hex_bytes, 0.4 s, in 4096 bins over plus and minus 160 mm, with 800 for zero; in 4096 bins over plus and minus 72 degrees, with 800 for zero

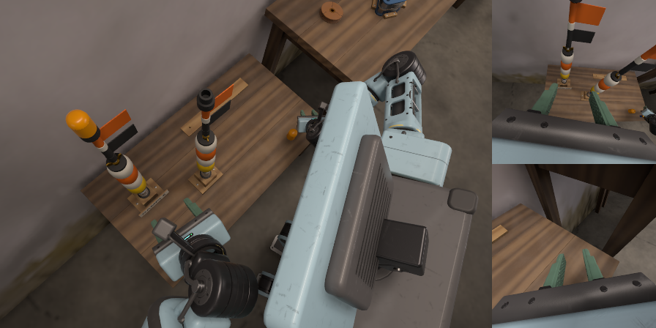R 378 1001 553, 6 62 78, 99 -15 4, 33. L -63 571 80, -42 71 56, 80 0 60, 60. Base. Camera 1698, 12 94 31, 99 -13 0

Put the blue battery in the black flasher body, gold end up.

6249A67728D386C85DB36800800800800800800736800800800
